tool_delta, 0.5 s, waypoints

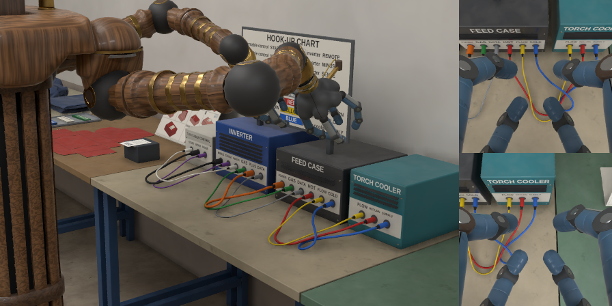R 302 435 1827, 54 74 40, 0 48 -88, 50, tips 0 -42 178, 42 0 179, 0 28 179, -28 0 178. L 165 435 2012, 54 74 41, 84 -47 -26, 50, tips 0 42 179, 42 0 179, 0 -28 179, -28 0 179. Base. Camera 821, 0 26 96, 100 -1 0

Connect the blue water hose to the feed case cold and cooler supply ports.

done
